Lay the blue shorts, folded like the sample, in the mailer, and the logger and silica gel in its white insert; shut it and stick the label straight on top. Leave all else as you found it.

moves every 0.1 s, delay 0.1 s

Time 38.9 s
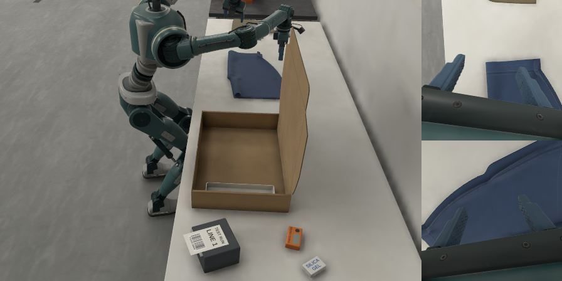C538 R586718703500600500489500401079e538670646 L531700772504585553594514470080e476641796

hold
hold
hold
hold
R499501500 L501503494498506502500
R499502500 L501506487495513504500
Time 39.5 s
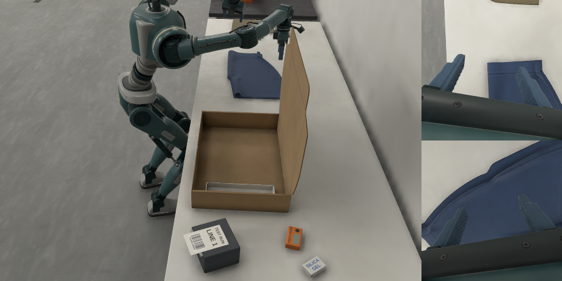C538 R586718704500600500489500401079e539670646 L530700772503585553595514471080e475641795

R499504500500499500500 L501509483494515505500
R498504501 L502511480495515505500
R498505501 L502512476495515504500
R498505501 L501513474494515504500
R497506501500499500500 L501514472494515505500
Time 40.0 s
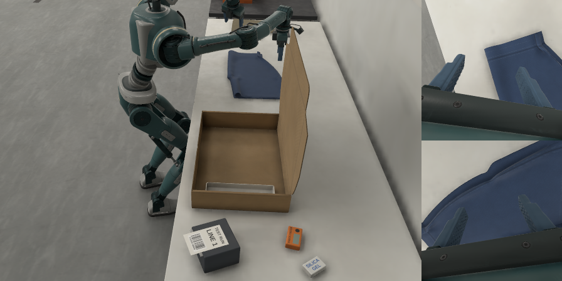C538 R585720704500600500490500400079e539671646 L531704762509590543582518446080e477644795

R497506501 L502515470495514505500e512506490
R497507501 L502516468495514505500e513506488
R497507501 L501516467494515504500e513509489
R497506501500499500500 L501517467494515504500e514511489
R497506501 L501517466495515505500e514511487
